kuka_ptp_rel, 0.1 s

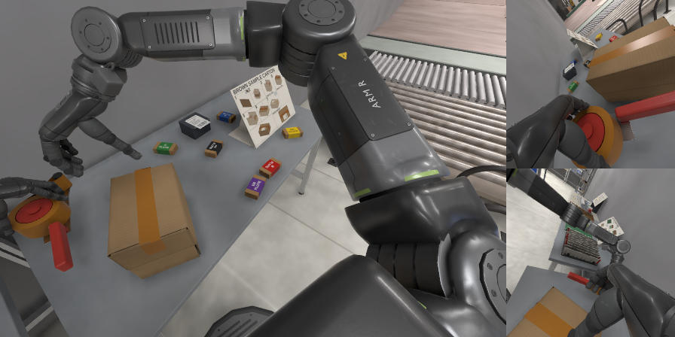R joints 115 17 -104 80 139 -54 -36, 456 75 396, -6 7 -100, 4 100 7, 86, tips 28 -28 116, 21 73 125, 4 73 126, -12 73 122, -28 74 109. L joints 67 40 -51 59 92 -77 -54, 592 283 212, 0 0 -100, -44 90 -1, 96, tips 15 15 122, 20 -105 124, 4 -102 126, -12 -101 123, -27 -94 107. Torso joints 339. Base. Head -32 46. Camera 68 -40 671, 58 -37 -73, -53 -85 1

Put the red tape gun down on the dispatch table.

R: GRIP(86.2)
L: PTP_REL {A1 -1.94, A2 -0.71, A3 0.32, A4 -2.41, A5 -0.15, A6 1.68, A7 -2.80}
L: GRIP(88.4)
